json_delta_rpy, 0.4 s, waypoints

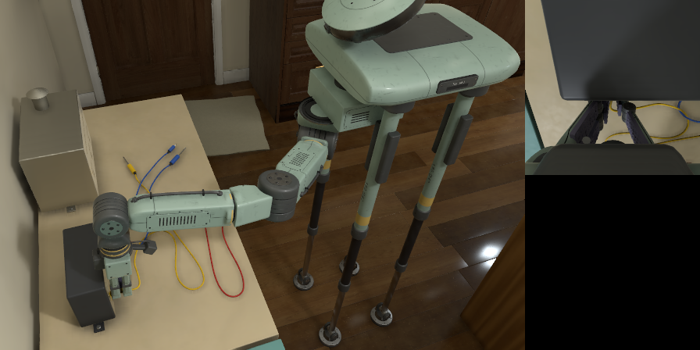R 847 249 924, 10 0 -100, -2 -100 0, 11. Base. Camera 781 910 1859, -28 -67 -69, -93 36 3

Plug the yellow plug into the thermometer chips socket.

{"arm": {"position": {"x": 1.3, "y": -0.3, "z": -0.8}, "rotation": {"roll": -0.1, "pitch": 0.4, "yaw": 0.1}, "grip": 0.00}, "base": {"forward": 0.2, "left": 0.0, "turn_left": 0.0}}
